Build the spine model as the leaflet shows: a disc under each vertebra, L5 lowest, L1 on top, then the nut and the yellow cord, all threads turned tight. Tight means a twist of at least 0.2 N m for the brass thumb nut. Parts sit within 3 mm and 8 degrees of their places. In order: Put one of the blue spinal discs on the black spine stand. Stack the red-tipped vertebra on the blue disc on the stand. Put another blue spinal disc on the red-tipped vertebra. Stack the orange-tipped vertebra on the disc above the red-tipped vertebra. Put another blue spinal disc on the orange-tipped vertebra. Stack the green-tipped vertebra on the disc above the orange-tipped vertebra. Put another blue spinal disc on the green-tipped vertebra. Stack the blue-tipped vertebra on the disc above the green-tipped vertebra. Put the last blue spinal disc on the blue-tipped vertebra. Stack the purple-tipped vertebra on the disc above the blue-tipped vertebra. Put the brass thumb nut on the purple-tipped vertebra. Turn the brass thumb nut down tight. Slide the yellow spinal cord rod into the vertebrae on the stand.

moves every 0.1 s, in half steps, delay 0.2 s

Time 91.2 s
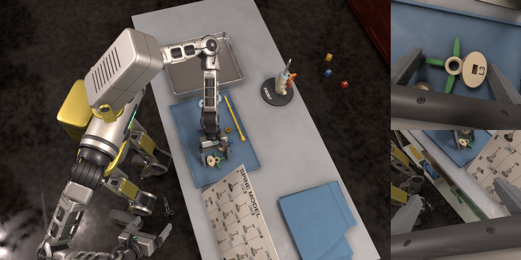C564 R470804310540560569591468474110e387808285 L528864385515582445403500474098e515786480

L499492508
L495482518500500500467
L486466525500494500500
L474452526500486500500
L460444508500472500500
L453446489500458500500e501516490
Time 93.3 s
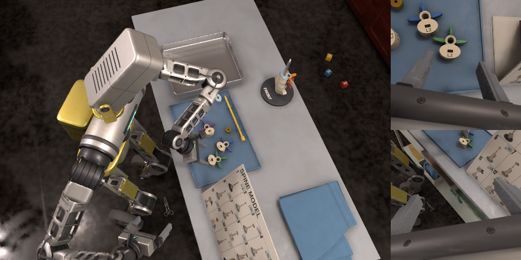C564 R470804310540560569591468474110e387808285 L516842384557582511519500402065e522790440

L508532501500496500500e500496494
hold
L500504500
hold
hold
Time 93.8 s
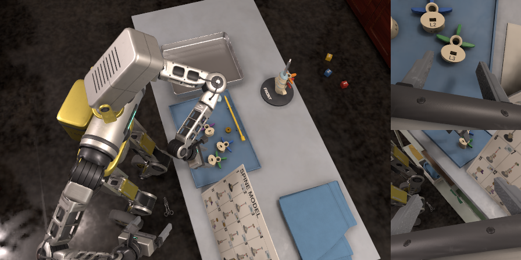C564 R470804310540560569591468474110e387808285 L518848384556582514525500403065e522790438

L506506504500502500500e502494504
L510516505500504500500e504488506
L518530507500506500500e504486508
L523542509500506500500e503496512
L519542509e499508510
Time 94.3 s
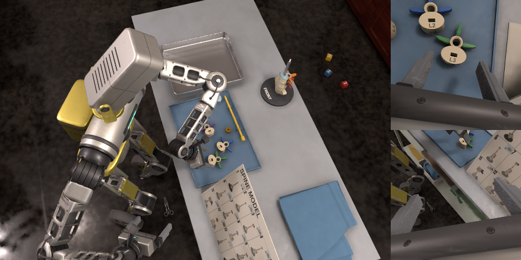C564 R470804310540560569591468474110e387808285 L520852385556582513523500403065e523788439

L514538505e498510506
L510532501e498512506
L506526500
L506522502
L504518502
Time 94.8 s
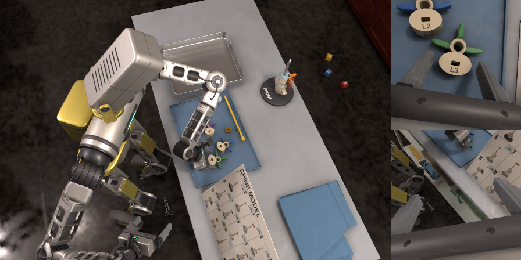C564 R470804310540560569591468474110e387808285 L524862386556582512521500402065e522791440

L502510502
hold
L500500500
L500500498500500500460
L500500500500500500460
L500500500500500500460
